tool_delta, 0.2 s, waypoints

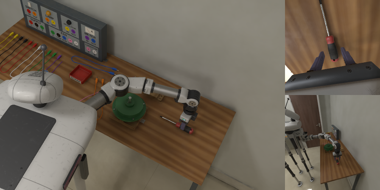R 353 1515 1026, 0 100 0, 51 0 86, 54. Base. Camera 1569, 6 78 62, 100 -8 0

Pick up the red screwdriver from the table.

R500499526 B500500500
